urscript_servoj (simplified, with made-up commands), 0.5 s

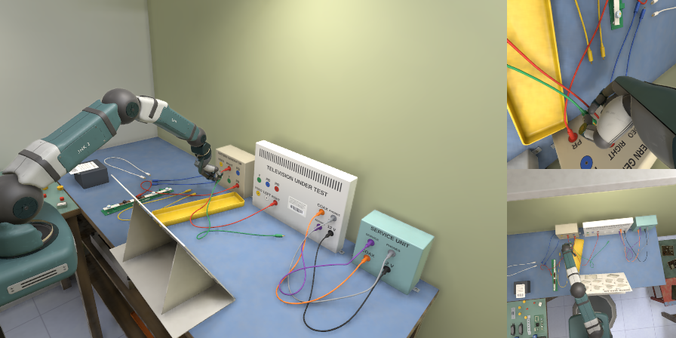R joints -16 58 67 27 -98, 760 165 85, 59 -45 -67, -4 81 -58, 1, tips 19 33 108, 19 53 109, 7 45 62. Torso joints 623. Base. Camera 13 -795 720, 63 64 -43, 73 -68 5
servoj([-0.2804, 1.0138, 1.1772, 0.4642, -1.7060])
rq_move(252)
set_thumb([0.019, 0.033, 0.108])
set_index([0.019, 0.053, 0.109])
set_middle([0.007, 0.045, 0.062])
set_torso([0.623])
set_base([0.000, 0.000, 0.0000])

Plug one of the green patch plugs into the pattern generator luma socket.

servoj([-0.2819, 1.2245, 0.8742, 0.5572, -1.7150])
rq_move(255)
set_thumb([0.019, 0.045, 0.100])
set_index([0.022, 0.038, 0.099])
set_middle([0.007, 0.045, 0.063])
set_base([0.000, 0.000, 0.0002])
